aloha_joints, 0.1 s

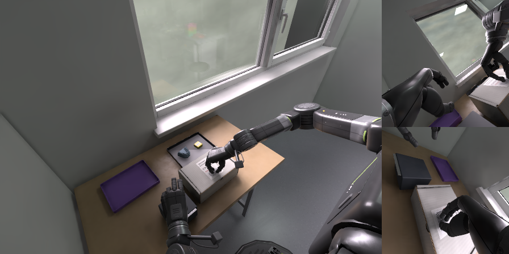R joints 67 23 -87 99 43 -59 46, 459 37 98, 1 1 -100, 78 63 1, 6, tips 15 36 124, 23 57 126, 6 57 125, -10 40 66, -21 39 59. L joints -16 56 -5 120 -6 1 55, 438 251 187, 69 -38 -61, -54 29 -79, 45, tips 15 -17 124, 24 -77 125, 7 -77 125, -10 -40 66, -21 -39 59. Torso joints 369. Base. Camera 124 411 774, 62 -46 -64, -63 -78 -5
[-0.277, 0.969, -0.092, 2.099, -0.098, 0.020, 0.968, 0.46, 0.015, -0.017, 0.124, 0.024, -0.077, 0.125, 0.007, -0.077, 0.125, -0.010, -0.040, 0.066, -0.021, -0.039, 0.059, 1.176, 0.399, -1.518, 1.735, 0.743, -1.027, 0.796, 0.06, 0.015, 0.036, 0.124, 0.023, 0.057, 0.126, 0.006, 0.057, 0.125, -0.010, 0.040, 0.066, -0.021, 0.039, 0.059, 0.369, 0.000, 0.000, 0.000]

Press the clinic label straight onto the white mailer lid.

[-0.277, 0.969, -0.091, 2.100, -0.098, 0.019, 0.968, 0.47, 0.015, -0.017, 0.124, 0.024, -0.076, 0.125, 0.007, -0.076, 0.125, -0.010, -0.040, 0.065, -0.021, -0.039, 0.060, 1.193, 0.406, -1.510, 1.753, 0.770, -1.050, 0.790, 0.06, 0.015, 0.036, 0.125, 0.024, 0.057, 0.126, 0.006, 0.057, 0.126, -0.010, 0.040, 0.066, -0.021, 0.039, 0.059, 0.369, 0.000, 0.000, 0.000]
